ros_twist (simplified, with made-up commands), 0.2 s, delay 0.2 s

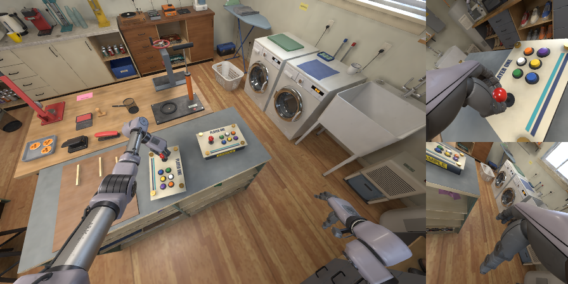R 399 -420 194, 0 0 -100, 100 0 0, 96, tips 15 -12 123, 26 105 124, 5 106 125, -16 106 122, -40 102 103. L 550 383 108, 0 1 -100, 4 100 1, 30, tips 15 -23 124, 22 -69 126, 5 -67 125, -12 -43 56, -28 -40 51. Base. Head 11 57. Camera 228 14 855, 53 11 -84, 20 -98 0

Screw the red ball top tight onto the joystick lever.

right_twist: {linear: {x: 0.000, y: 0.000, z: 0.000}, angular: {x: 0.00, y: 0.00, z: 0.00}}
right_gripper: {position: 0.096}
right_thumb: {thumb_x: 0.000, thumb_y: 0.000, thumb_z: 0.000}
right_index: {index_x: 0.000, index_y: 0.000, index_z: 0.000}
right_middle: {middle_x: 0.000, middle_y: 0.000, middle_z: 0.000}
right_ring: {ring_x: 0.000, ring_y: 0.000, ring_z: 0.000}
right_little: {little_x: 0.000, little_y: 0.000, little_z: 0.000}
left_twist: {linear: {x: 0.000, y: -0.004, z: 0.001}, angular: {x: -0.01, y: 0.01, z: 1.80}}
left_gripper: {position: 0.041}
left_thumb: {thumb_x: 0.000, thumb_y: 0.000, thumb_z: 0.000}
left_index: {index_x: 0.000, index_y: -0.007, index_z: 0.000}
left_middle: {middle_x: 0.000, middle_y: -0.014, middle_z: 0.001}
left_ring: {ring_x: -0.001, ring_y: 0.009, ring_z: 0.033}
left_little: {little_x: -0.002, little_y: 0.001, little_z: 0.014}
cmd_vel: {linear: {x: 0.000, y: 0.000}, angular: {z: 0.00}}
head: {pan: 0.00, tilt: 0.00}
